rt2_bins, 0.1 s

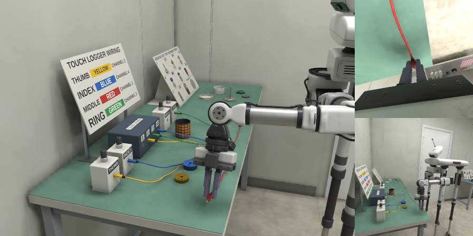R 551 473 50, 3 36 -93, -100 10 1, 12. Base. Camera 398 1232 563, 29 -89 -35, -95 -31 -1

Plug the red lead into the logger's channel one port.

0 132 125 136 128 128 117 254 128 128 128
